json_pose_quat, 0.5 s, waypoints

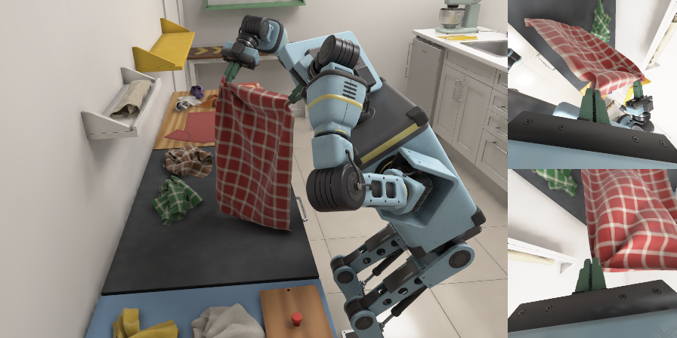R 543 -94 1252, 49 57 -66, -85 48 -21, 2. L 362 106 1251, 38 -64 -67, 59 -39 71, 2. Base. Camera 529 1168 1600, -4 -88 -46, -100 7 -4
{"right": {"position": [0.543, -0.094, 1.252], "rotation": [0.398, -0.495, 0.763, 0.118], "gripper": 0.002}, "left": {"position": [0.362, 0.106, 1.251], "rotation": [0.406, 0.831, 0.377, 0.047], "gripper": 0.002}, "base": [0.000, 0.000, 0.000]}

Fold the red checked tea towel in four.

{"right": {"position": [0.561, -0.074, 1.210], "rotation": [0.373, -0.495, 0.774, 0.132], "gripper": 0.000}, "left": {"position": [0.381, 0.125, 1.225], "rotation": [0.374, 0.845, 0.379, 0.043], "gripper": 0.000}}
